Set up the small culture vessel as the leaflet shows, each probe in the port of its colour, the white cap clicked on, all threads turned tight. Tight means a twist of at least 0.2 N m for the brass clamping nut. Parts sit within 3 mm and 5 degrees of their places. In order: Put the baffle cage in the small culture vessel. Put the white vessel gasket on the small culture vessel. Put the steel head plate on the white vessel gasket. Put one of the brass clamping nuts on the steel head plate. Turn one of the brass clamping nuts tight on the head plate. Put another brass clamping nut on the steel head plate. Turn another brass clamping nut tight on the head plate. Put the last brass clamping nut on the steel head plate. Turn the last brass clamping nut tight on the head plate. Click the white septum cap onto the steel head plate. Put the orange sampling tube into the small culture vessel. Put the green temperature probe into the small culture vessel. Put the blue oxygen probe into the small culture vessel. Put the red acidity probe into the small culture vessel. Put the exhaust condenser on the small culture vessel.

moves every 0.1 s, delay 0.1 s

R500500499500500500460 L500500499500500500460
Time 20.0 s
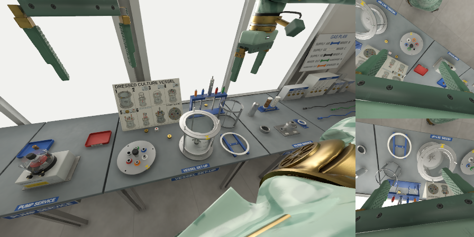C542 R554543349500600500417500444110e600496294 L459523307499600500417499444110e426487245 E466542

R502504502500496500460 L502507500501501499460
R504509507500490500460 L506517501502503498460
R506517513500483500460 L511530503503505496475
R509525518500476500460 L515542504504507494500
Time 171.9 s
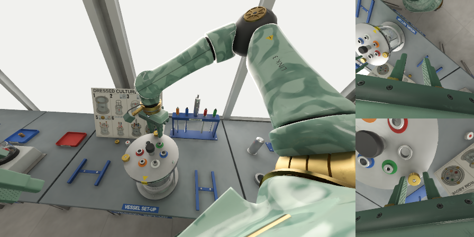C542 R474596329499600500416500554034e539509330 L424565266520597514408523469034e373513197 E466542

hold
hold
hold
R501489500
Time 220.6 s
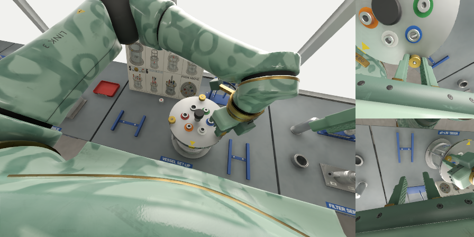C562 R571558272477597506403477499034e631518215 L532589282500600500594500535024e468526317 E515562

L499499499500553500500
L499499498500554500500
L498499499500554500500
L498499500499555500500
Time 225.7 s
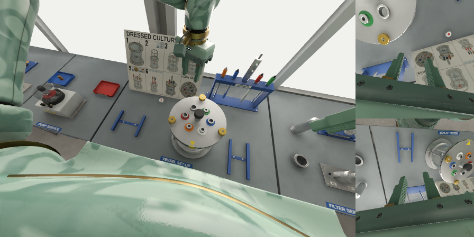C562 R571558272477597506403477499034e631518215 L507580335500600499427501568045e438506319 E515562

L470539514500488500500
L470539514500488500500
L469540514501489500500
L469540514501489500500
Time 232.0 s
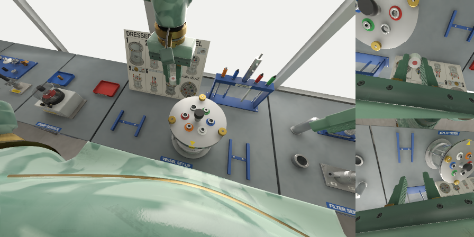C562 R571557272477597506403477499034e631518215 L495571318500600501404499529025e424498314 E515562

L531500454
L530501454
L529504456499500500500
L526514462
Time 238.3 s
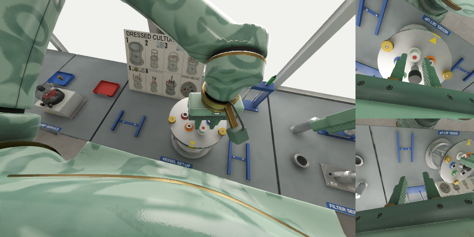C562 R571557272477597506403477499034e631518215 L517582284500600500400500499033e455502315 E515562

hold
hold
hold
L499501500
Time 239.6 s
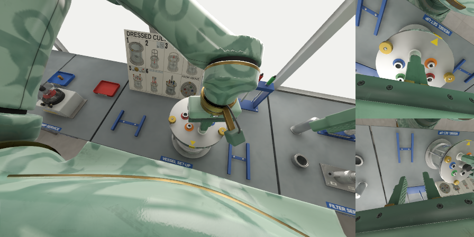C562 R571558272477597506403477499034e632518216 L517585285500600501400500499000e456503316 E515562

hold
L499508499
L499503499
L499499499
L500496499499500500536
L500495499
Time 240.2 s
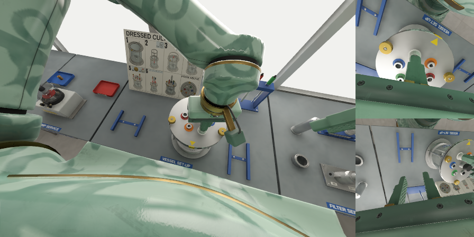C562 R571557272477597506403477499034e631518215 L517585284500600500400500499000e456503315 E515562

hold
hold
L500500500
L500504500
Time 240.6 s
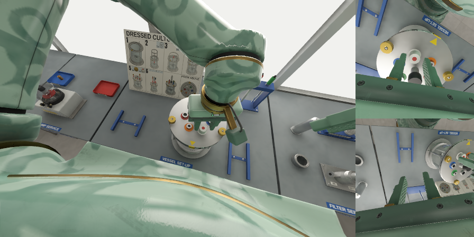C562 R571557272477597506403477499034e631518215 L517584284500600500400500499036e456503315 E515562

L499509500
L499510500
L500509500
L500505500
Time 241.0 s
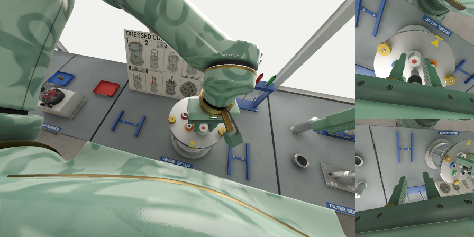C562 R571557272477597506403477499034e631518215 L517587284500600500400500499036e456505316 E515562

hold
hold
L500500500500500500464
hold
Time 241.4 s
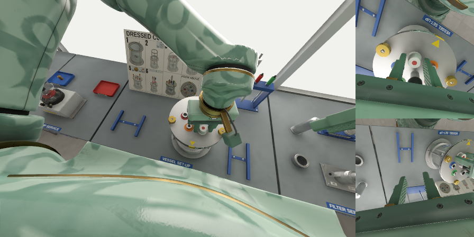C562 R571557272477597506403477499034e631518215 L517588284500600500400500499032e457505316 E515562

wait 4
L499498500
L499497500
hold
hold
L499498500
L499500500500500500512
hold
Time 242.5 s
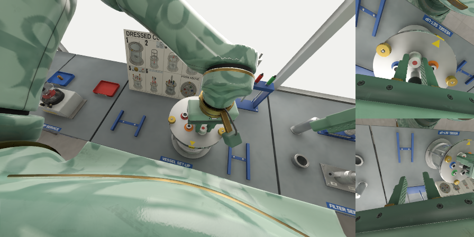C562 R571557272477597506403477499034e631518215 L517588284500600500400500499025e457505316 E515562

hold
hold
L501498499
L500491499
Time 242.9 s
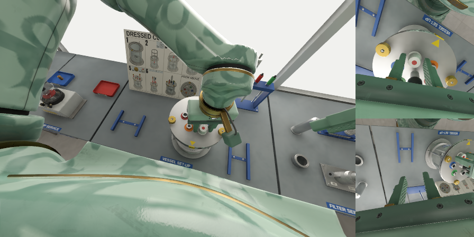C562 R571557272477597506403477499034e631518215 L517588284500600500400500499037e457505316 E515562

L501485500500499500500
L509487499500495500500
L518493497500492500500
L526498497500489500500
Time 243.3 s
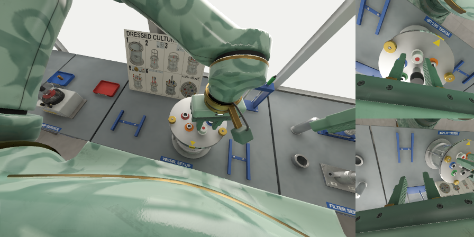C562 R571557272477597506403477499034e631518215 L520583284500600500400500493037e457503315 E515562

L528501497500487500500
L524501497501489500500
L518501497501492500500
L509500498500496499500
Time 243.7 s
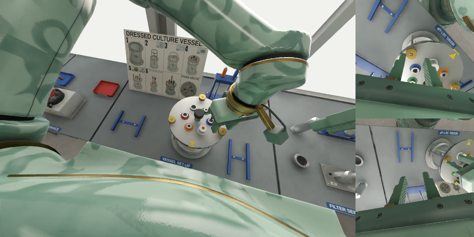C562 R571557272477597506403477499034e631518215 L531583283499600500403499477037e467505312 E515562

hold
hold
L500506500
L500511499
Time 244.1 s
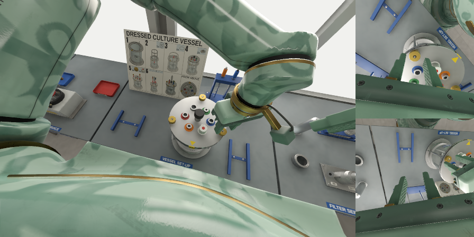C562 R571557272477597506403477499034e631518215 L532584282500600500403500475037e469505311 E515562

L500512498
L500511498
L500506499
hold
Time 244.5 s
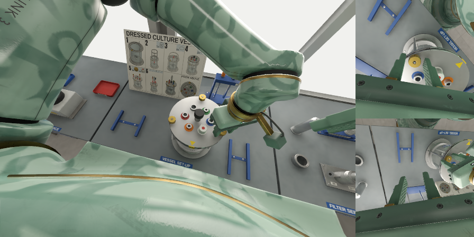C562 R571557272477597506403477499034e631518215 L532589282500600500403500475037e470508312 E515562

L499500500
L499500500500499500463
hold
hold
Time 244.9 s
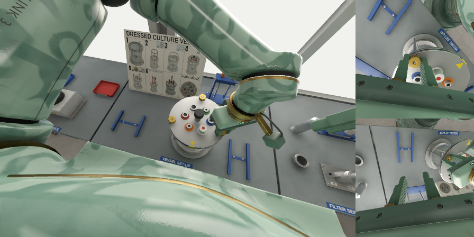C562 R571557272477597506403477499034e631518215 L532589282500600500403500474024e470508312 E515562

hold
L500499500500502500500
L500499500500506500500
L500499500500508500500
L500499500500508500500
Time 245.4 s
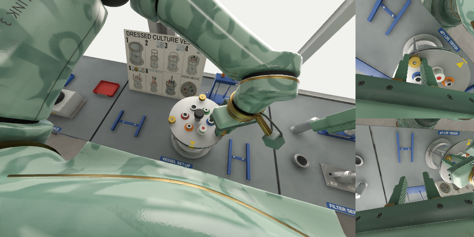C562 R571557272477597506403477499034e631518215 L532589282500600500402500479024e470508312 E515562

L500499500500508500500
L500500500500507500500
L500500499501505500500
L500500499501503500500
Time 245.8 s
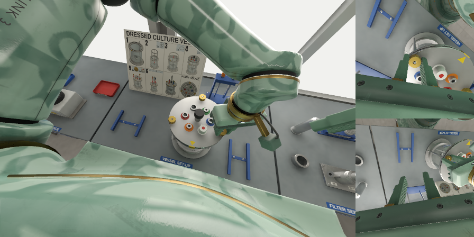C562 R571557272477597506403477499034e631518215 L532589282500600500401500489024e471508312 E515562

L500500499500502500500
hold
hold
L500500500500501500510
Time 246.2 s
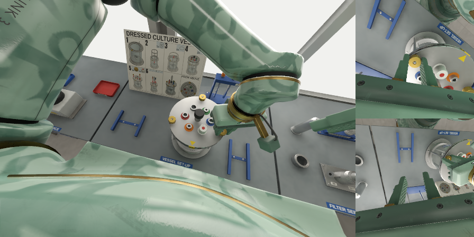C562 R571557272477597506403477499034e631518215 L532589282500600500400500491024e471508312 E515562

L500500500500501500506
hold
hold
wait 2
L499488499
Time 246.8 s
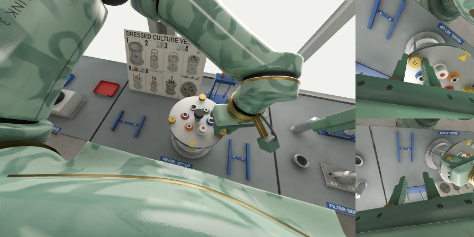C562 R571557272477597506403477499034e631518215 L532589282500600500400500492030e471508312 E515562

L500476500500499499500
L501474505500496499503
L502477512500491499500
L506481523500482498500
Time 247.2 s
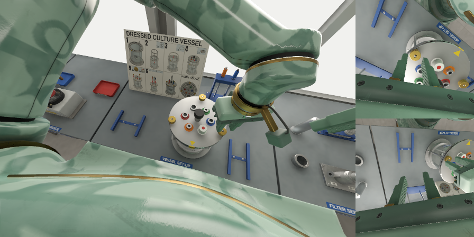C562 R571557272477597506403477499034e631518215 L532581283501600501401501489033e468503311 E515562

L509484534500475498500
L510484541500470497500
L510484544501467496500
L511487544501467496500
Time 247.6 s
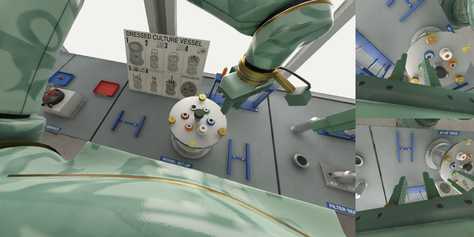C562 R571557272477597506403477499034e631518215 L536573297504600501411504455033e464501312 E515562

L511490545500467496500
L511495545499467496500
L511501545499467495500
L511506545499467495500
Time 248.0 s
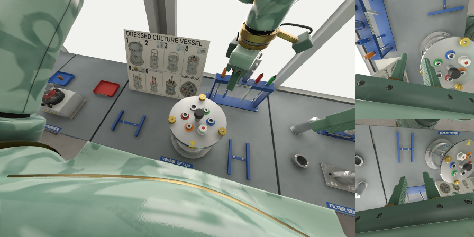C562 R571557272477597506403477499034e631518215 L541569317508600503445508417033e464503313 E515562

L511511545498467495500
L511515545498467494500
L511519545498468494500
L511520544498469495500
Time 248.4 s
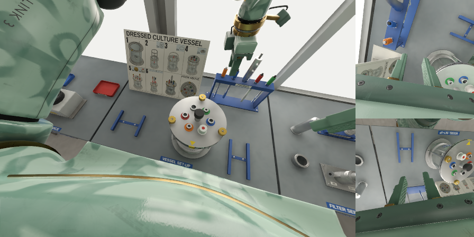C562 R571557272477597506403477499034e631518215 L546573337514599505494506400033e468511314 E515562

L511519540498471495500
L509515530498478495500
L506510520499485497500
L503505510
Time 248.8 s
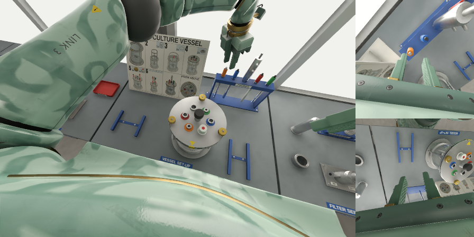C562 R571557272477597506403477499034e631518215 L550581354518598507536500407033e478523311 E515562

L501502503501499499500
hold
L500500500501500500500
hold
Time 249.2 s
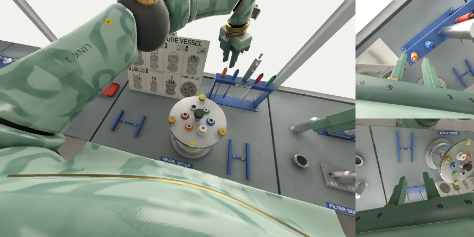C562 R571557272477597506403477499034e631518215 L550583357519598508542500409033e481525310 E515562

L500501498
L499509498
L499517498
L499521499
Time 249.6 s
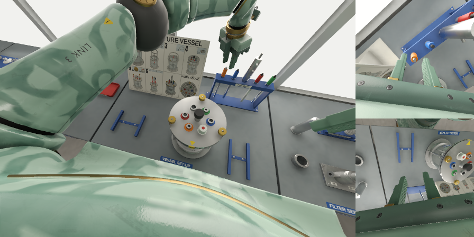C562 R571557272477597506403477499034e631518215 L550585357519598509542500409033e480526311 E515562

L499520499
L500518500
L500515500
L500508499
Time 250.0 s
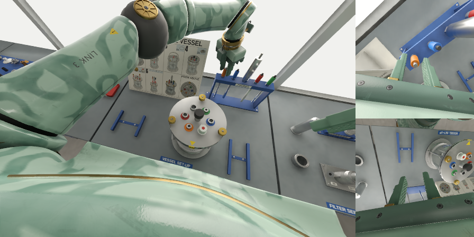C562 R571557272477597506403477499034e631518215 L550594357519598509542500409033e480531311 E515562

hold
hold
L499499500500500500467
hold
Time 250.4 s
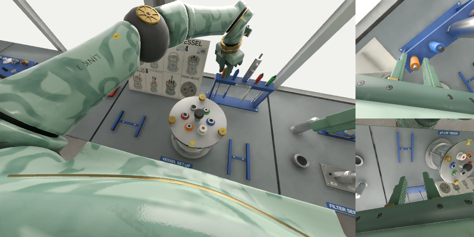C562 R571557272477597506403477499034e631518215 L550596356519598509542500409033e480532311 E515562

L500500500
hold
hold
hold
L500489499
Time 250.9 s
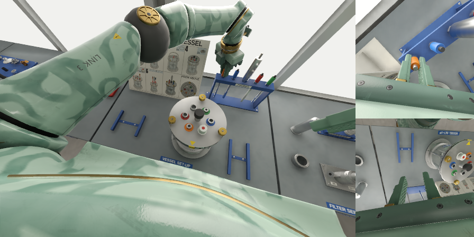C562 R571557272477597506403477499034e631518215 L550596357519598509542500409016e480532311 E515562

L500478499
L499471499
L499468500
L500467500
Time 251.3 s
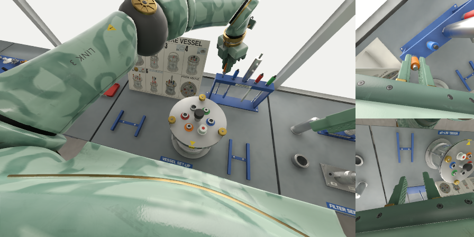C562 R571557272477597506403477499034e631518215 L550588356519598509542500409016e479527311 E515562

L500467499
L500467499
L500467500
L500467499
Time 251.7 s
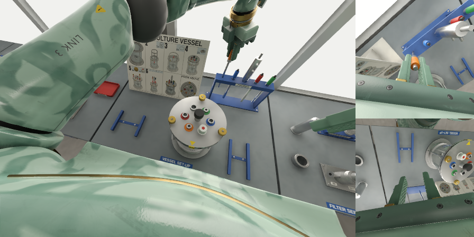C562 R571557272477597506403477499034e631518215 L550573357519598509542500409016e480520310 E515562

L500467499
L500466500
L499467499e521497481
L495471496e501487495
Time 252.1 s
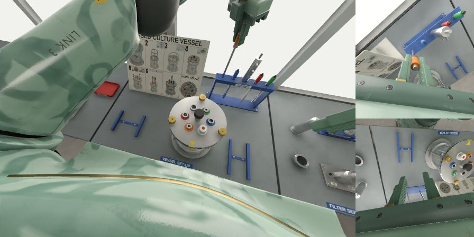C562 R571557272477597506403477499034e631518215 L550559357519598509542500409016e487516304 E515562

L490476494e477478512
L483484491e457475524
L479490487
L476492484
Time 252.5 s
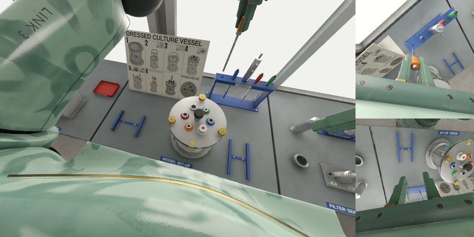C562 R571557272477597506403477499034e631518215 L546549354518598509542501409016e478508307 E515562

L468491479
L460489473
L456488469
L457487467
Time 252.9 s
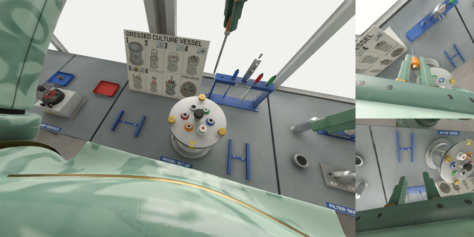C562 R571558272477597506403477499034e631518215 L530543344519598510542501409016e448498314 E515562

L463487463498500501500
L468487459
L474487455
L479487452
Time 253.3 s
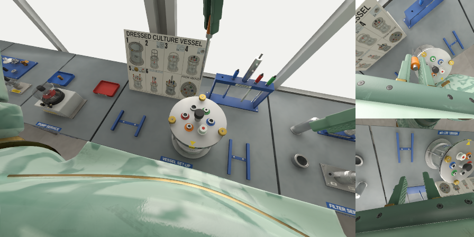C562 R571558272477597506403477499034e631518215 L516538330519598510542501409016e434494313 E515562

L485488450
L490488449
L493490448
L494495448
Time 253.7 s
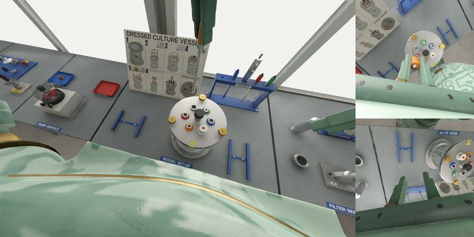C562 R571558272477597506403477499034e631518215 L509533308519598510542501409016e426489309 E515562

L495510455
L497525466
L499527481
L500522492
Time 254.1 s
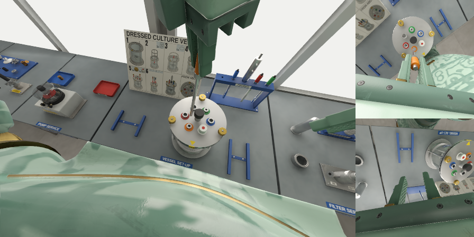C562 R571558272477597506403477499034e631518216 L507536289519598510542501409016e428488308 E515562

L499513497
hold
hold
hold
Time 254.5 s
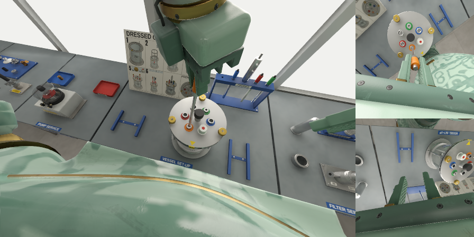C562 R571557272477597506403477499034e631518215 L507543287519598509542500409016e429490310 E515562

L501502501
L500505502500500501500
L500506502
L500506500
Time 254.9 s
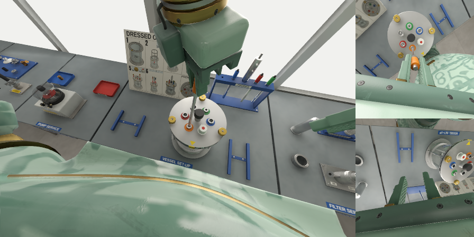C562 R571558272477597506403477499034e631518215 L507544288518598509542500409016e429491311 E515562

L499506499
L499505500
L500504500
L500504499
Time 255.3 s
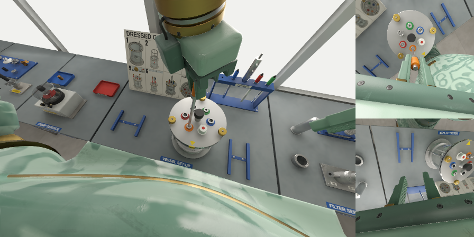C562 R571558272477597506403477499034e631518215 L507547288518598509542500409016e429492311 E515562

hold
hold
hold
L499509500
L499519500
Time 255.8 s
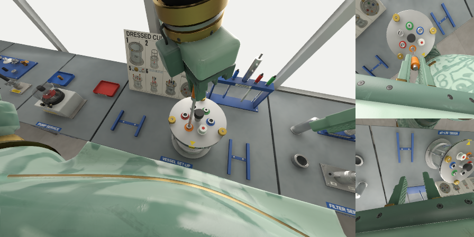C562 R571558272477597506403477499034e631518215 L507548288519598509542500409016e430493312 E515562

L500524500
L500526500
L500527499
L499527499
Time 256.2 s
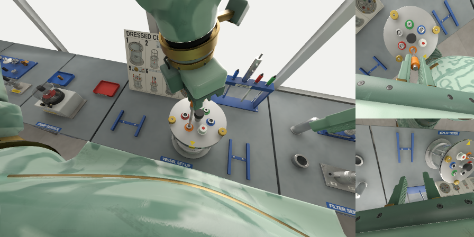C562 R571558272477597506403477499034e631518215 L507560288518598509542500409016e432499315 E515562

L499528500
L499528500
L499527500
L500526500
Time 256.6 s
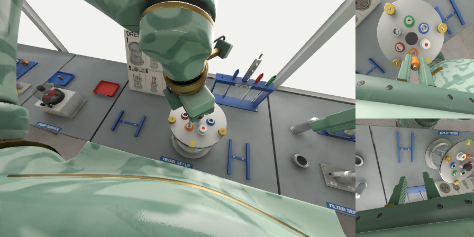C562 R571558272477597506403477499034e631518215 L507571288519598509542500409016e433504318 E515562

L500523500
L499520500
L499515500
L500509500
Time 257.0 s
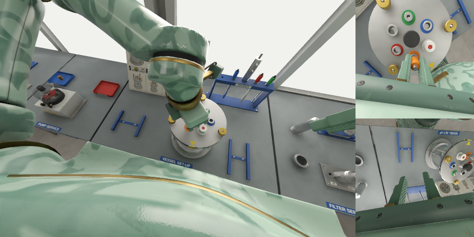C562 R571558272477597506403477499034e631518215 L507581288519598509542500409016e436510320 E515562

L500504500
L500501500500500500510
hold
hold
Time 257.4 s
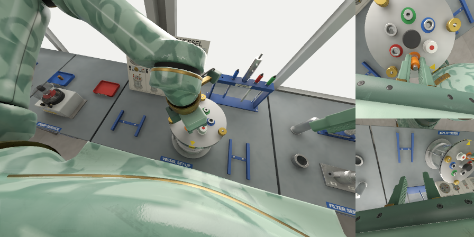C562 R571558272477597506403477499034e631518216 L507584288519598509542500409017e437511321 E515562

hold
hold
hold
hold
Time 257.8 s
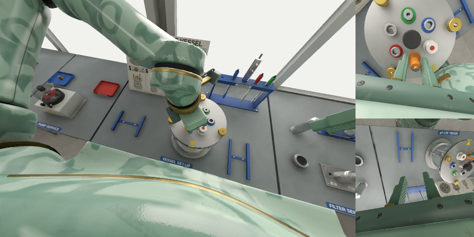C562 R571558272477597506403477499034e631518215 L507584288519598509542500409026e437511321 E515562

R504500511500497499497 L500489500
R508501523501493498500 L499478500
R513503534502490496500 L498472501500498500500
R516504544502487495500 L497471501499495500500
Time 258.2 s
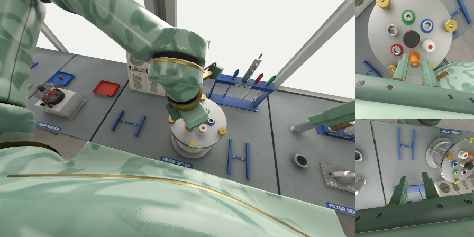C562 R574558279478597505403479491031e630515222 L507578288519598509543500409026e434507319 E515562

R518507548501486494500e492489536 L494478504497489498500
R518510549502486494500e490491536 L489487507495482497500
R518512550502485494500 L485489509493475497500
R518514549502485494500 L483488510492471496500
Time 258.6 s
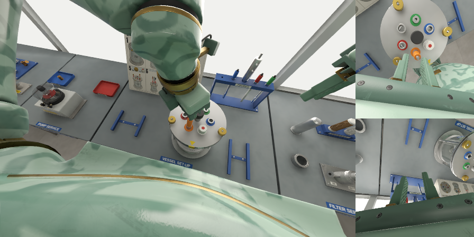C562 R582562300485599503405487470031e626512239 L503569290520598508561494421026e425506318 E515562

R518516548501486495500 L482487511492469496500
R518519547501486495500 L481487511491469497500
R518521547501486494500 L482488511491470497500
R517523546501487495500 L482488512491470497500e471503490
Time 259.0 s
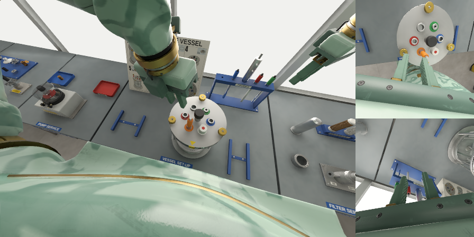C562 R589568319491600501413492452031e621514252 L496564295523597505587482454026e414508316 E515562

R516524543501488495500 L482488511491469497500
R515523538501488495500 L482489511490469497500
R511519529500491496500 L482491511490470498500
R507513519500494498500 L482492511490470498500
